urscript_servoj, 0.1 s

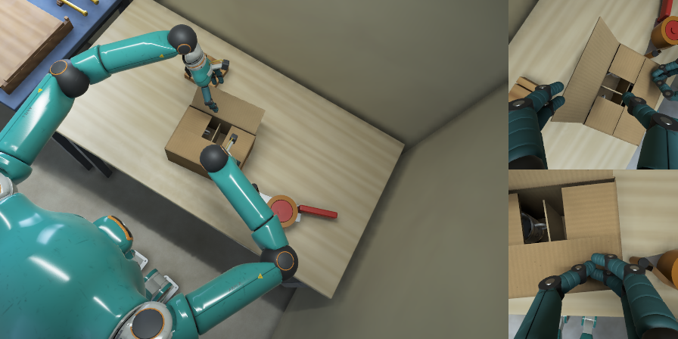R joints 87 47 -61 107 -116 88 -25, 526 -74 896, 33 6 -94, 18 -98 0, 0, tips 0 -5 143, 12 5 146, -12 2 143. L joints 99 41 -56 60 -89 83 -103, 651 70 983, 13 -36 -92, -81 -58 10, 85, tips 0 51 145, 12 -50 147, -12 -50 147. Torso joints 439. Base. Camera 214 -278 1991, 30 10 -95, 61 -79 11
servoj([1.5182, 0.8194, -1.0611, 1.8688, -2.0301, 1.5437, -0.4313]) # right
rq_move(255) # right
set_thumb([0.000, -0.005, 0.143]) # right
set_index([0.012, 0.005, 0.146]) # right
set_middle([-0.012, 0.002, 0.143]) # right
servoj([1.7327, 0.7073, -0.9702, 1.0558, -1.5515, 1.4449, -1.8063]) # left
rq_move(84) # left
set_thumb([0.000, 0.051, 0.145]) # left
set_index([0.012, -0.050, 0.147]) # left
set_middle([-0.012, -0.050, 0.147]) # left
set_torso([0.439])
set_base([0.000, 0.000, 0.0000])

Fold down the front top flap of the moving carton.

servoj([1.5101, 0.8170, -1.0677, 1.8683, -2.0406, 1.5355, -0.4284]) # right
set_thumb([0.000, -0.006, 0.143]) # right
set_index([0.012, 0.004, 0.146]) # right
set_middle([-0.012, 0.006, 0.146]) # right
servoj([1.7455, 0.6343, -0.9419, 0.7873, -1.4836, 1.4795, -2.2553]) # left
rq_move(81) # left
set_index([0.012, -0.051, 0.146]) # left
set_middle([-0.012, -0.051, 0.147]) # left
set_base([0.000, 0.000, 0.0002])
